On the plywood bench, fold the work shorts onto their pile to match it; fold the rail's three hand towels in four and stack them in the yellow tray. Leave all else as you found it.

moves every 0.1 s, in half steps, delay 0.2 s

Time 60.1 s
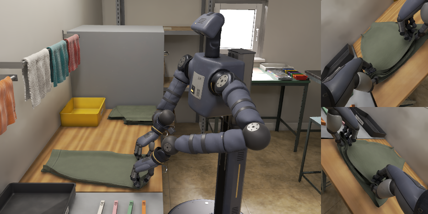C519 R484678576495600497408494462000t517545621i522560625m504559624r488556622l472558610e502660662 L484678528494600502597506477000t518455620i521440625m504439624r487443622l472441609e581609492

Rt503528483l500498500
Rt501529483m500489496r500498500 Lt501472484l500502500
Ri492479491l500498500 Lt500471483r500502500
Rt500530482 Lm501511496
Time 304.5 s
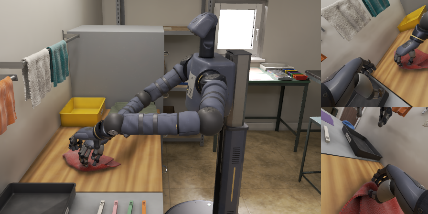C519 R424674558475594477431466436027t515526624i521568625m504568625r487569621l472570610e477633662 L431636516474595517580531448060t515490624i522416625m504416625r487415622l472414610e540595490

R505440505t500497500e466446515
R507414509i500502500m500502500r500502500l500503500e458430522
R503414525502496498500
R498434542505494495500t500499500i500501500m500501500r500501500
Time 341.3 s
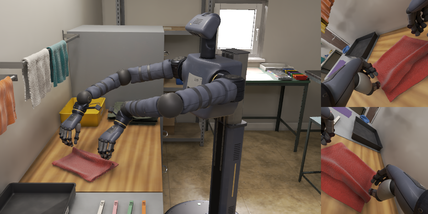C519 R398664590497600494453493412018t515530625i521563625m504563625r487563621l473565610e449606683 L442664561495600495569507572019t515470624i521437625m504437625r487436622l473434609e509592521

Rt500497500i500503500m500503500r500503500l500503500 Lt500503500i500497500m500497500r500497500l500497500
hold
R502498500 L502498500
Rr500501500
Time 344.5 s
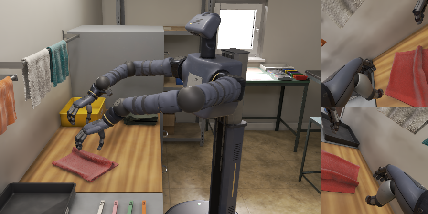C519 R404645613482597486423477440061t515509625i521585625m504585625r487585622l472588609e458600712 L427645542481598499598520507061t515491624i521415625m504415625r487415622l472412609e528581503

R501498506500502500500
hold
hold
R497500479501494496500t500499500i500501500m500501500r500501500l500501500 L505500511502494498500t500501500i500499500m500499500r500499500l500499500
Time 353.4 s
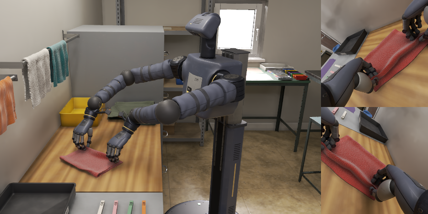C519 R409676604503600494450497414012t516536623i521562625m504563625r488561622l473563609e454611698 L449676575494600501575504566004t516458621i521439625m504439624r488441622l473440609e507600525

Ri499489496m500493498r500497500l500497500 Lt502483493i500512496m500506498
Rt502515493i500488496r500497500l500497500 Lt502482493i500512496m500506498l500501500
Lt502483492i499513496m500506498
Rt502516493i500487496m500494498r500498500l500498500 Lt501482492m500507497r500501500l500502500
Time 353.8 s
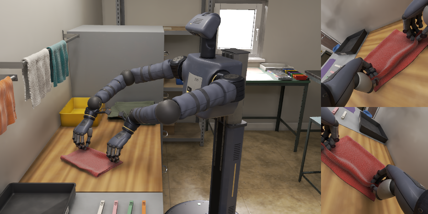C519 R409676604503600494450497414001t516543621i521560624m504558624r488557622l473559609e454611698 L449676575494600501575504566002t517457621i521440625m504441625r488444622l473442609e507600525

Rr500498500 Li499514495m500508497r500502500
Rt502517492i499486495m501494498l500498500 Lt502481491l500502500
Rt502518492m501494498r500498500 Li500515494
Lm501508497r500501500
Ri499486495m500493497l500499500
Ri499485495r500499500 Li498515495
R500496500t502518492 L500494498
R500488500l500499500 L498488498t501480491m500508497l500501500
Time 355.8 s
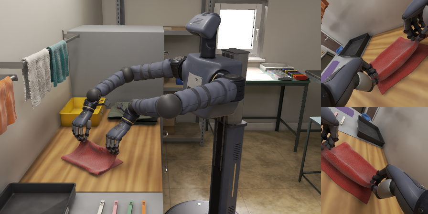C519 R409665603502600495450497414000t517543622i522559626m504556625r488552622l473554609e453607698 L448664574494600501575504566001t517458623i521441626m504443626r488448622l472446609e508594523

Ri499483493m500492496l500499500
R500496500498502500500 L500498498
R498484498498502502500 L499484496498500502500
R497468495495502505500 L495466491495502503500
R495448491491504509500 L492448487491506507500
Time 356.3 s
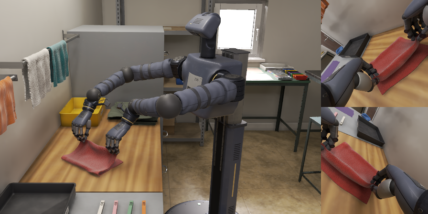C519 R408664603502600494449496414000t516543622i520559626m504556625r488552622l473553609e453606699 L448664574494600501575504566001t517458623i522442626m505443626r488449622l472447609e508593523

R495434489488506510500e500476512 L490434482488508510500m500510496e509456493
R494428487488506510500r500499499 L487428478488508510500i498517493e510452489
R492428485488504510500 L485430476488506510500e512452490
R492432483488504510500 L484432473488506510500
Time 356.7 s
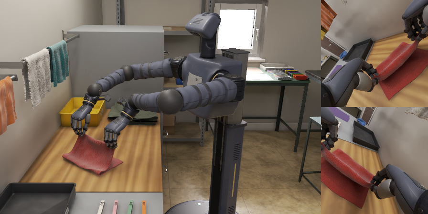C519 R407652601495599488447487416000t516543622i520559626m504556625r488552622l473553609e453602701 L446652571488599495577513563001t517458623i522442626m504443626r488449622l472447609e510585520

R490432482486506510500 L484432473486508510500
R490434482486506510500 L484434471486508510500
R491436481488506512500 L482436469488508512500
R491438477488508512500 L480438467490508515500e525468479
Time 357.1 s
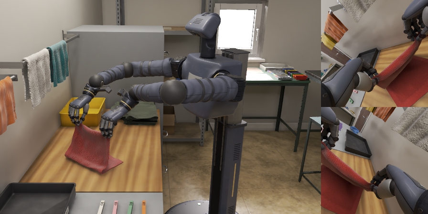C519 R405638597487597479445476420000t516543622i520559626m504556625r488551621l473553609e452599701 L442638565480597487579524557000t517458623i522441626m504443626r488449622l472447609e513576518

R489438474486510510500 L479440465492510515500e530470476
R488440474486510510500 L479440463492510515500e532472476
R486442474486510510500 L477440460492510515500e532476476
R488442472486510510500 L476442456492510515500e534480474
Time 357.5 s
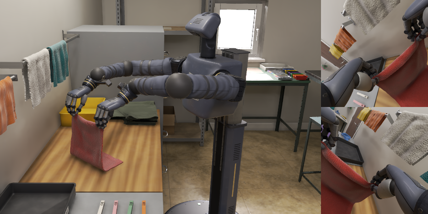C519 R402624592478593471443464426000t516543622i520559626m504556625r488551621l473553609e451597699 L437625557469593482579536549000t517457622i522441626m504443626r488449622l472447609e519570513

R488444472488510510500 L474444456492510515500
R490446472488510512500 L474448456492508515500
R492446473486510512500 L472446454492510515500
R494446471486512512500e492494471 L471446449492512515500
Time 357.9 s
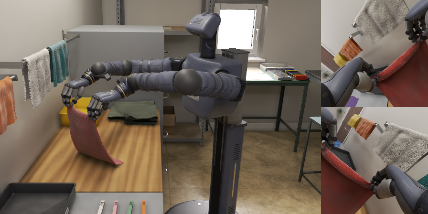C519 R399612585469588465441453434000t515543622i520559626m504556625r488551621l473553609e450596694 L432612548458588479578547541000t517457622i522441626m504443626r488449622l472447609e525567508

R498448471488514512500e492494469 L471448449494516515500
R503460476490514511500e494496473 L476460458496516514500
R510482487495512505500e497504481 L488480472497514510500
R525516506500508500500e502514502 L514514500500510500500
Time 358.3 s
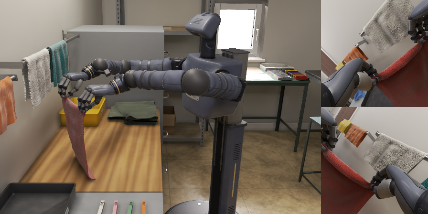C519 R397600579458582461440442445000t515543622i520559626m504556625r488551621l473553609e448595689 L425601538447582479576557531000t518457622i522441626m504443626r488449622l472447609e532566503

R543544524505504493500e507516525 L539544522503504492500
R552552534508502489500 L554552534504502488500
R556544532510500489500 L556544534504502488500e511500493
R556540530509500491500 L556540532504502486500
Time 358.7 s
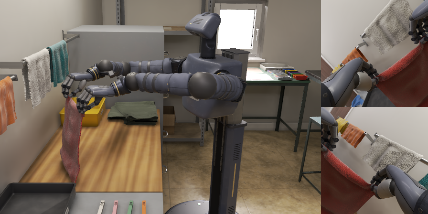C519 R404605581457583463436444447000t515543622i520559626m504556625r488551621l473553609e449598692 L429605539447583482578556527000t518457622i522441626m504443626r488449622l472447609e536569501

R556538530509502491500 L554540534504502486500
R554542532510502489500 L552542534504500486500
R550544531508502489500 L550544531504500488500
R548548529508502489500 L548546529504502488500l500501500e500508498
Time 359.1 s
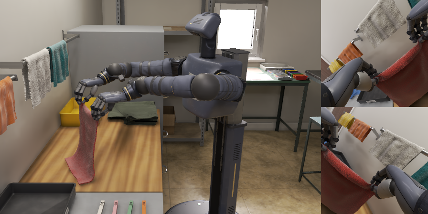C519 R416614588463588469432452444000t515543622i520559626m504556625r488551621l473553609e451600697 L441614546454588485584548527000t518457622i522441626m504443626r488449622l472447609e537570500

R547552527507502491500 L547550527504502488500e498506500
R545552525507500491500 L547552527504502488500
R545554525508500489500e510512518 L544556528504502488500
R545556525510500489500e508510515 L542556528504502486500
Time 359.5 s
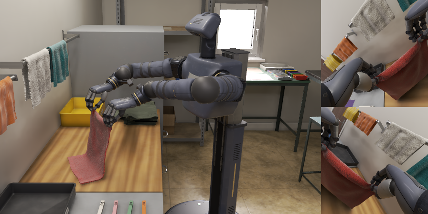C519 R427625595469591474428460443000t515543622i520559626m504556625r488551621l473553609e453604702 L452625552462592488587540528000t518457622i522441626m504443626r488449622l472448609e537572499

R543556524509502491500e508514515 L543556526504502486500
R543556524507502491500e509514511 L543556526504502486500
R543556524508500489500e510516514 L541556526504502486500
R541556524510500489500 L541556524504502486500
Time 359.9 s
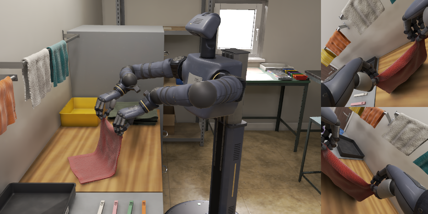C519 R436637600475595480425468441000t515543622i520559626m504556625r488551621l473553609e455607705 L461637558470595491591531527000t518457623i522441626m504443626r488449622l472448609e534577500

R539556524510500489500 L541556524504502486500
R541558522510500489500 L539558524504502486500
R541558522510500487500 L539558526504502486500t501477489e480526511
R541558524510500487500 L541558526504502486500
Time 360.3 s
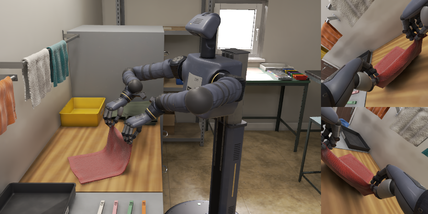C519 R445649605483597486423478440000t515543622i520558626m504556625r488551621l473553609e458611707 L470649563479598494594521527000t518458623i521441626m504444626r488449622l472448609e531584501

R539556524508500489500 L539554524504502486500
R534546519507500491500 L531544521504502488500
R525532512505500493500 L522532515501502492500
R513516506 L513518508501500496500
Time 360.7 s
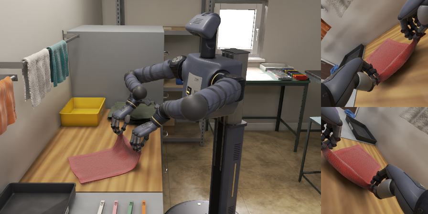C519 R454661611491599492422488439000t515543622i520558626m504556625r488551621l473553609e460615709 L479661569489599497596511526000t518458623i521441626m504444626r488449622l472448609e528590503

L506506501500500498500
hold
hold
hold
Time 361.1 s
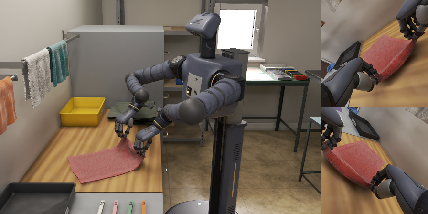C519 R457664612493600494422491439000t515543622i520558626m504556625r488551621l473553609e460616710 L482664570492600498596509526000t518458623i521441626m504444626r488449622l472448609e528591503

R500498500t503519492i500485494m501493497 L500498502
R504496503t502516493i500486495 L504496503t500484493i499514495m500506497r499498500l500498500
R506494503t501511496i500489496m501495498r500502500l500502500 L506494503t498497499i499506498m500501498r499495500l500495500
R508492503t500499500i499497498m500501499r500507500l499507500 L508492503t497507501i499500499m500497499r500492500l499491500
R506492503t499491502i499502500m500505500r500509500l500507500 L507492505t497510501i499497499m500495499r500492500l500494500
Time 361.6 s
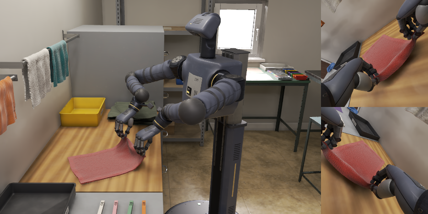C519 R457664612493600494422491439000t516543622i522558626m504556625r488551621l473553609e460616710 L482664570492600498596509526001t518458623i522441626m504444626r487448622l472447609e527591503

R506494503t499490502m500504500r500508500l500507500 L506494503t498510501i500498499r500494500l500494500
R504496503t499486502i500506500m500507500r500508500l500508500 L502496502t499509501i500495500m500494500r500493500l500493500
Rt500494501i500504500m500503500r500504500l500506500 L500496500i500496500l500493500e498492502
R500498500t500494500i500506500m500505500r500506500l500507500 Lt500504500i500495500m500495500r500494500l500493500e498492502
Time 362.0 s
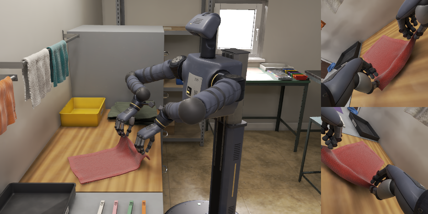C519 R458662613493600494422491439011t515534624i521560626m504561625r488560621l473561609e460616710 L483663571492600498596509526014t515468624i521439625m504439625r487439622l472439609e527591503

R500498500
R500498500m500503500
hold
hold
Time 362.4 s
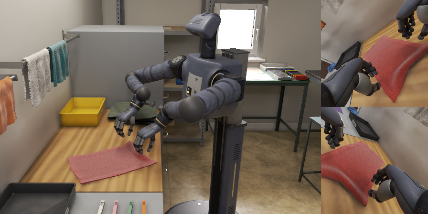C519 R458662613493600494422491439025t515527624i521567626m504566625r487567621l473569609e460616710 L483662571492600498596509526025t515473624i521434625m504433625r487433622l472431609e527590503

Rt500497500i500503500m500503500r500503500l500503500 Lt500503500i500497500m500497500r500497500l500497500
hold
L500498500
hold
Rt500497500i500503500m500503500r500503500l500503500 Lt501504500i500497500m500497500r500497500l500497500
R500498500
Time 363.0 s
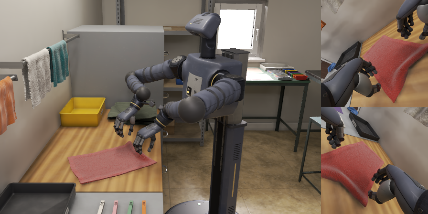C519 R458662613493600494422491439030t515524624i521570626m504570625r487570621l473572609e460616710 L483662571492600498596509525030t514475624i521431625m504430625r487430622l472428609e527590503

hold
Rl500501500 Lt500501500
Rt500497500i500503500m500503500r500503500l500503500 L500498500t500503500i500497500m500497500r500497500l500497500
R500498500l500503500
